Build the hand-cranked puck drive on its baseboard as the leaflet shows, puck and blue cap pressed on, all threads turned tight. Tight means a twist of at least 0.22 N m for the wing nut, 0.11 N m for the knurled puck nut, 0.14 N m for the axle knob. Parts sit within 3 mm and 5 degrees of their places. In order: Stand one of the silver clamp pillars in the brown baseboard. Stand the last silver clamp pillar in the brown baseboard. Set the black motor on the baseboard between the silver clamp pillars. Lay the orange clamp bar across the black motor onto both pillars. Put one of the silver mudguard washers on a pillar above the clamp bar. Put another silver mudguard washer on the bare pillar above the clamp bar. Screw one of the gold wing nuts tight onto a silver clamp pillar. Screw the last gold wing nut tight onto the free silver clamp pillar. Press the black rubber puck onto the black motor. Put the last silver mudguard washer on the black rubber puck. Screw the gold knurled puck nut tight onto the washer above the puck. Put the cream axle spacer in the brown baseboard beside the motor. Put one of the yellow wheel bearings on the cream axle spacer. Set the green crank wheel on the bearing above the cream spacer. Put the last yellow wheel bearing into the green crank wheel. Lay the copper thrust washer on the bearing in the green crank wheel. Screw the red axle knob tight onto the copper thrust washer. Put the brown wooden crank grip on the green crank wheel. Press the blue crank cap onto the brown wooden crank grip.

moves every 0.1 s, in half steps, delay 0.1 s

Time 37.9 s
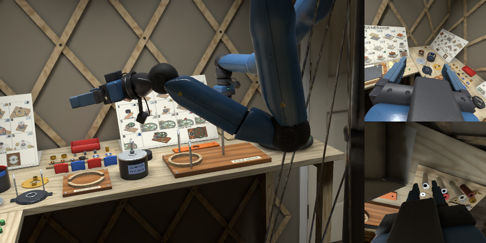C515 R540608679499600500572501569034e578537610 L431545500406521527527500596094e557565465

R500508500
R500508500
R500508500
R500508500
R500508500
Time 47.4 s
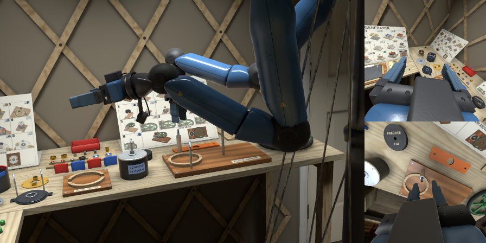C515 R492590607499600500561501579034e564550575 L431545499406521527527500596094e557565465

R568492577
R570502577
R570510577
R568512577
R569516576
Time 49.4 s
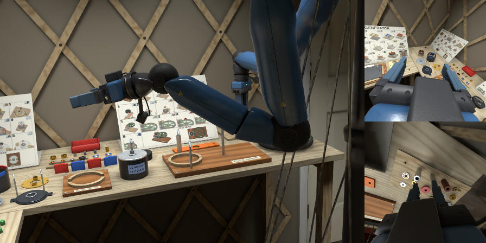C515 R561605684500600499561501579034e589541610 L431545500406521527527500596094e557565465

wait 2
R500500500
hold
R500496500
R501484498500494500500
R503472500500488500500
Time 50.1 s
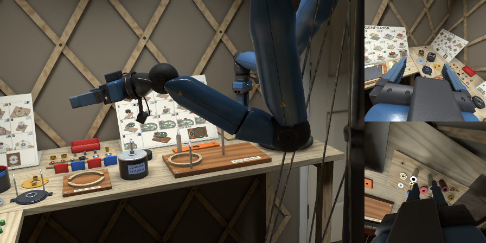C515 R562605685500600500561500579034e589541610 L431545500406521527527500596094e557565465

R504470501500480500500
R506476502500472500500
R506486502500468500500
R508492503500466500500
R508494503500466500500
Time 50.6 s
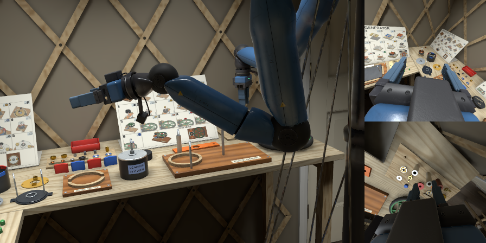C515 R563599685500600500543500590034e590542610 L431545500406521527527500596094e557565465

R506496502500466500500
R506500502500464500500
R508502503500464500500
R508504503500466500500
R506506502500466500500
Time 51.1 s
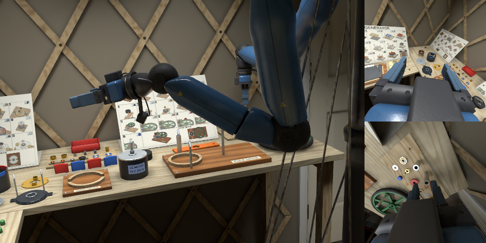C515 R565599686500600500507500600034e591541611 L431545500406521527527500596094e557565465

R506510502500466500500
R505516503500470500500
R503526502500480500500
R503532500502490501500
R501522498
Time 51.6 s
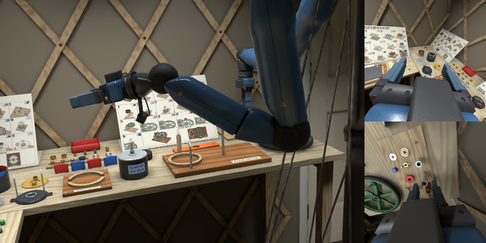C515 R566604687500600499482501598034e591541611 L431545500406521527527500596094e557565465

hold
hold
hold
R500500500
R498504499
R497506498500500497500
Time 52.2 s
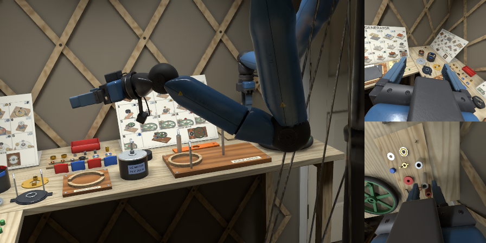C515 R566606687499600500481500598034e591541611 L431545500406521527527500596094e557565465

R498508496
R498508499
R498508499
R500508500
R501508498
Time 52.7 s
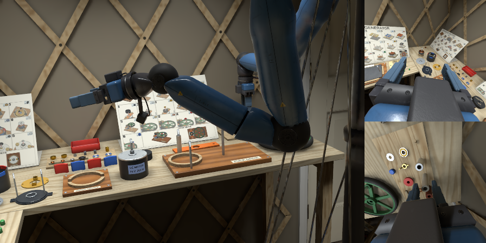C515 R566608686501600500481500598034e591541611 L431545500406521527527500596094e557565465

R500508500
R500510500
R500510500
R500508500
R500508500
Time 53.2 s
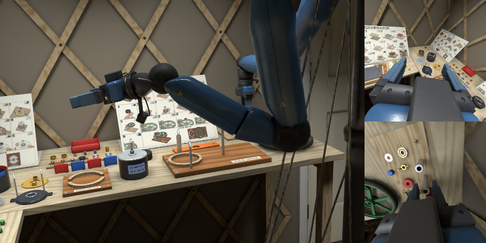C515 R566611686501600500481500598034e591541611 L431545500406521527527500596094e557565465

R500508500
R500508500
R500508500
R500510500
R500510500
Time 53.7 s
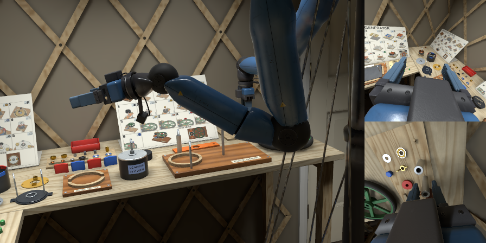C515 R566614686501600500481500598034e590540612 L431545500406521527527500596094e557565465

R500506500
hold
hold
R501500498500500500466
hold
hold
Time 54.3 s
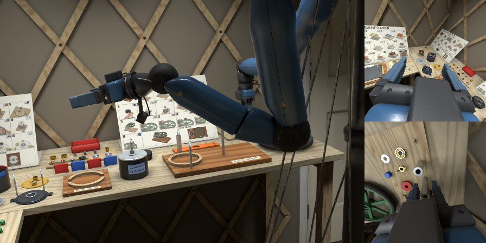C515 R566615686501600500481500598034e590540612 L431545500406521527527500596094e557565465

hold
hold
hold
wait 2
R500484500
R500468500
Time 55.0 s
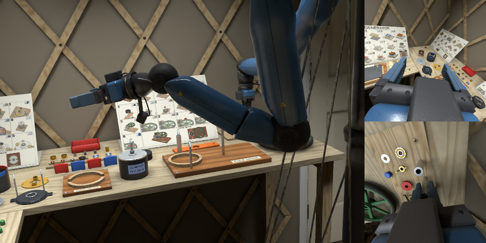C515 R566615686501600500481500598019e591540612 L431545500406521527527500596094e557565465

R500456500
R500454500
R500470500
hold
R500512500
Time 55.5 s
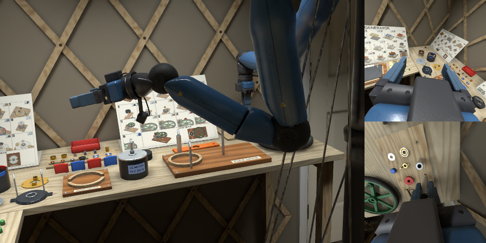C515 R566605686501600500481500598019e591541611 L431545500406521527527500596094e557565465

R500522500
R500516500
hold
hold
hold
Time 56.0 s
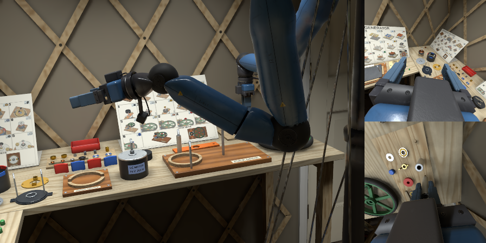C515 R566608686501600500481500598019e591541611 L431545500406521527527500596094e557565465

R501498498
R500490500e501492498 L500488500e500490500
R500474500e501474498 L500472500e500472500
R500460500e501462498 L500460500e500460500
R501456498e501460498 L501458498e500458500
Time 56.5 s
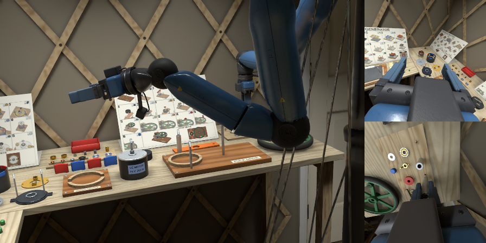C515 R566603686501600500481500598019e591536611 L431540500406521527527500596094e557560465

R501464498e501462498 L501466498e503462500
R501480498e500476500 L501480498e503474500
hold
hold
hold
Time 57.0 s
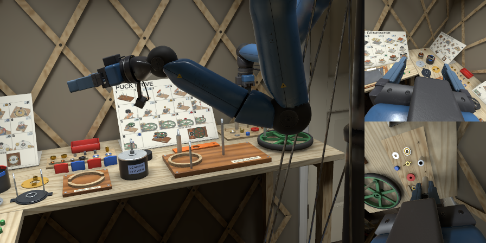C515 R566598686501600500481500598019e591531611 L432535500406521527527500596094e558555465

hold
R498498496
R491496481
R481494462
R465492439502502501500
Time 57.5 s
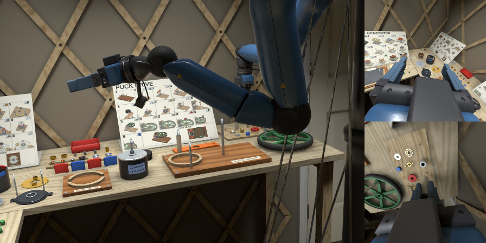C515 R564598682501600500481500598019e591534607 L432535500406521527527500596094e557555465

R456490420
R452488409
R449488405
R449488405497502500500
R450488408
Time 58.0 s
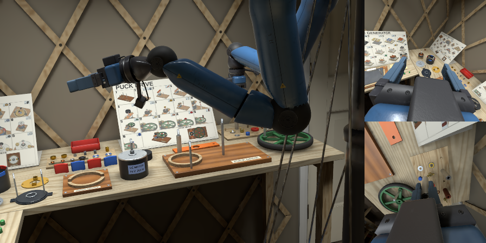C515 R550595658500600501482499598019e590545588 L431535499406521527527500596094e557555465

R450490408
R448490407500502500500
R448488407
R449488405
R449490405
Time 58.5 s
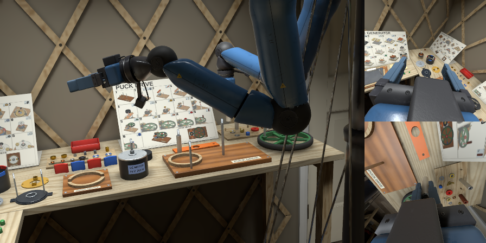C515 R536592632500600501484499599019e589551574 L431535500406521527527500596094e557555465

R448490407
R450488408499502502500
R450488408
R448488407
R448488407
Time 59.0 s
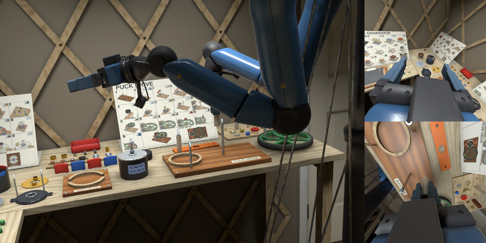C515 R522588606500600501485499599019e588552565 L432535500406521527527500596094e557555465

R448488407498502499500
R448488407
R448488407499502502500
R450488408
R450488411
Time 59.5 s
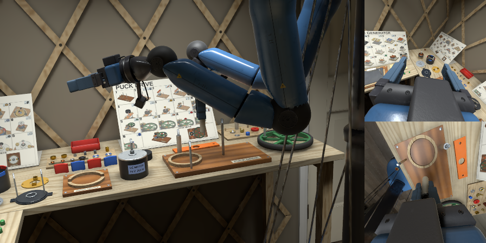C515 R508585580500600501486499599019e581551559 L431535500406521527527500596094e557555465

R455490419
R467492440
R479494463
R489498480
R495498489
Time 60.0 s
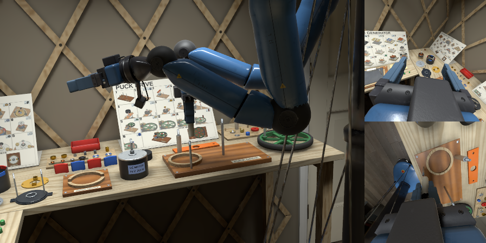C515 R500584566500600501486499599019e576549556 L431535499406521527527500596094e557555465

hold
hold
R500500500500502500500
hold
hold
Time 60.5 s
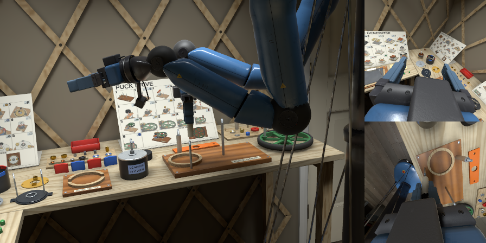C515 R500584565500600500487500599019e575549556 L431535500406521527527500596094e557555465

hold
R500502500
R500506500
R500508500
R500510500
R500510500
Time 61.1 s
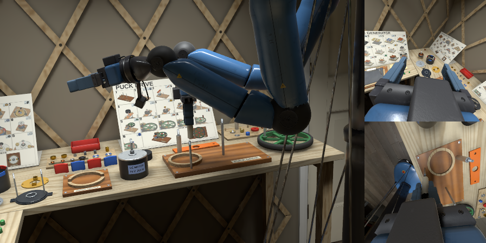C515 R500585565500600500487500599019e576549556 L431535500406521527527500596094e557555465

R500510500
R500508500
R500510500
R500510500
R500512500
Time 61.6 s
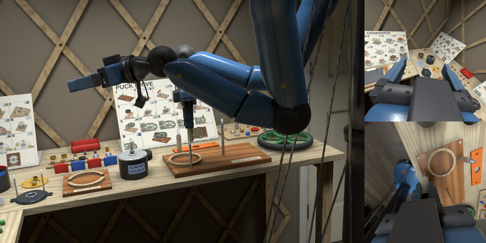C515 R499587565500600500487500599019e576549555 L432535500406521527527500596094e557555465

hold
R499500502
hold
hold
R501500498
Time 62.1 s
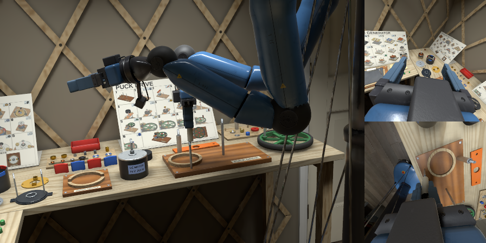C515 R499587565500600500487500599019e576549555 L431535500406521527527500596094e558555465

hold
hold
R498502499
R496502499498498499500
R497504498
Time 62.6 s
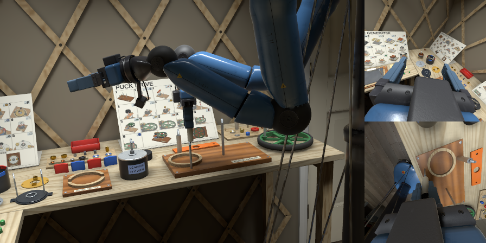C515 R499587565500600500486500599019e576549556 L432535499406521527527500596094e557555465

R500504497500500500500
R502502497
R504498498
R507498500
hold
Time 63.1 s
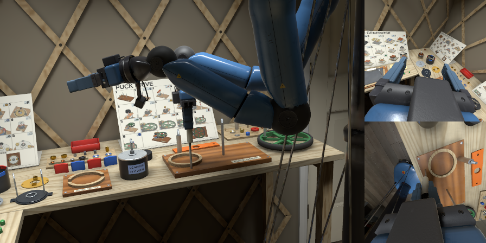C515 R499588565499600500486500599019e576549555 L431535500406521527527500596094e557555465

R508500503
R509500504
hold
hold
hold
R504502501
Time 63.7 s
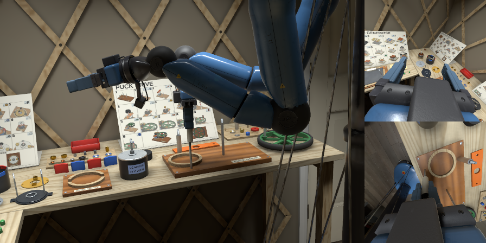C515 R499588565499600500486500599019e577550555 L431535500406521527527500596094e557555465

R503502500
R503504500
R503506500
R503506500
R503504500
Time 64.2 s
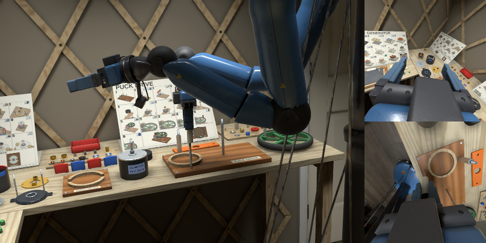C515 R499589565499600500486500599019e577549555 L431535500406521527527500596094e557555465

hold
hold
R503522500
R503544500
R503560500
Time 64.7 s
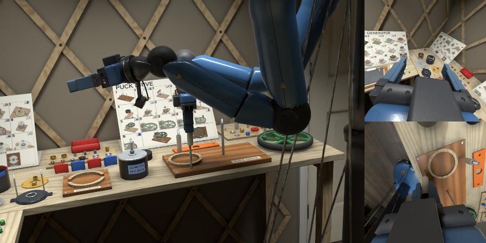C515 R499594565499600500486500599019e578550555 L431535500406521527527500596094e557555465

R504568501
R504570501
R506566499
R506550499
R506532499
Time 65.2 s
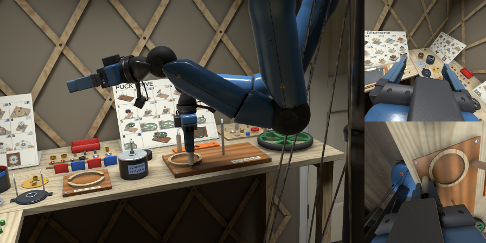C515 R499611565500600500486500599019e578550555 L431535500406521527527500596094e557555465

R506516499
hold
hold
R503498500
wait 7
R501498498500500500511
hold
hold
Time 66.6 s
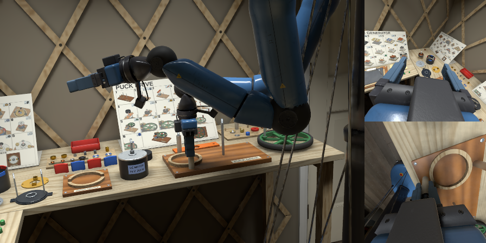C515 R499613565500600500486500599019e578550555 L431535500406521527527500596094e557555465

R502500501
hold
hold
hold
hold
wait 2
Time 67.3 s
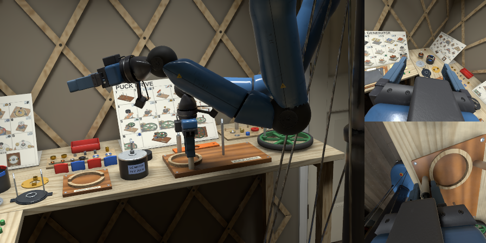C515 R499612565500600500486500599030e578550555 L431535500406521527527500596094e557555465

R500498500500500500470
hold
hold
hold
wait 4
R503480500
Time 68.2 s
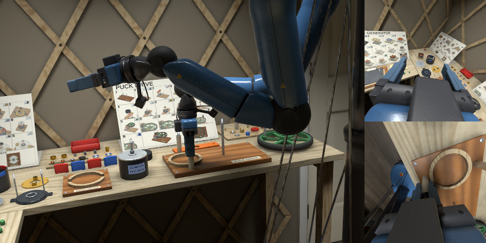C515 R499612565500600500486500599019e578550555 L431535500406521527527500596094e557555465

R506458499
R503432500
R503412500
R503400500
R502398501499500502500
